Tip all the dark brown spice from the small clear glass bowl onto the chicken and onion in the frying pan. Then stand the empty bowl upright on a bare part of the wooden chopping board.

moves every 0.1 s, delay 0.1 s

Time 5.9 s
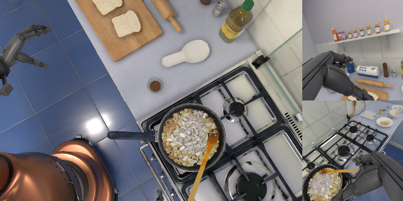C581 R515699215524566572569541440081t513490603i518589604m503590605r489590602e431625154 L428687318572566519487541410081t513510603i518411604m503411605r489410602e340625251

hold
L502502501
L506506502499500500500
L513514503498500500500
L520523505497501499500
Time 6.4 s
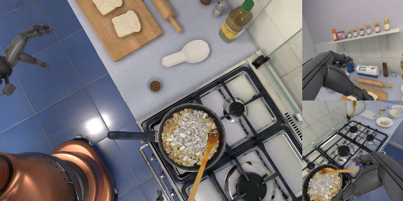C581 R515699214524566572569541440081t513490603i518589604m503590605r489590602e431625154 L431690319572567518487539409081t513510603i518411604m503411605r489410602e344625256

L527531507495501499500
L532537507494501499500
L533541506494501499500
L532542505494500498500
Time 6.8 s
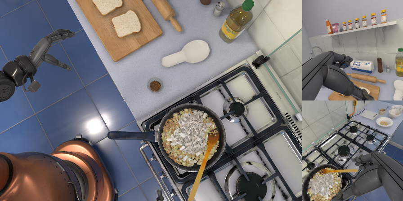C581 R515699215524566572569541440081t513490603i518589604m503590605r489590602e431625154 L444706322573567512486532406081t513510603i518411604m503411605r489410602e360628274

L532543504494500498500
L531543502494501499500
L530544501494501499500
L529545500494501499500
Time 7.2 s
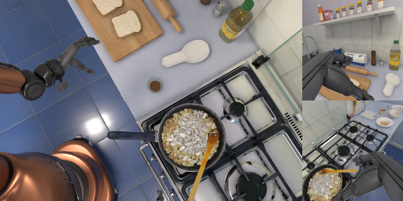C581 R515699215524566572569541440081t513490603i518589604m503590605r489590602e431625154 L458725323575566505485524404081t513510603i518411604m503411605r489410602e379639290

L528545499494501499500
L527545499494501498500
L526546498493501498500
L525547497493501499500
